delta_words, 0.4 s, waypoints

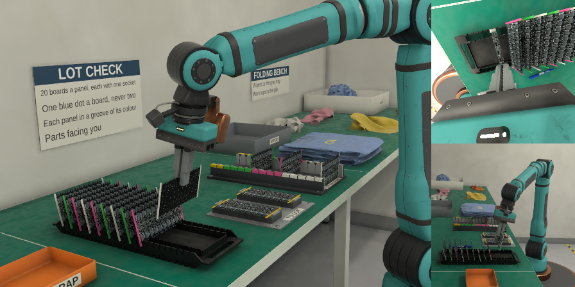R -75 262 937, -15 98 10, -85 -18 49, 4. Camera 407, -1 20 98, 100 3 0

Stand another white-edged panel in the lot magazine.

R right 62 up 32 away 66 tipaway 2 ccw 28 tipright 6 close 4
